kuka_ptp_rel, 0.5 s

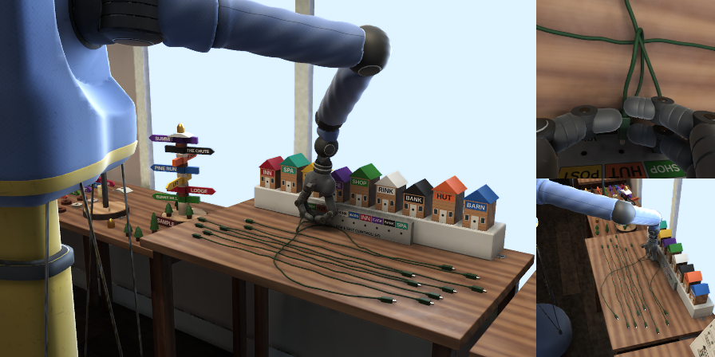R joints 78 54 -110 81 -51 3 47, 796 -475 31, 9 16 -98, 32 93 18, 3, tips 0 -16 159, 15 7 160, -15 13 160. Torso joints 887. Base. Camera -1039 -843 649, 93 27 -25, 28 -96 0

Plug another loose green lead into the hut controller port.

PTP_REL {A1 -0.11, A2 -1.22, A3 0.35, A4 -2.91, A5 -0.28, A6 1.19, A7 -0.79}
GRIP(0.0)
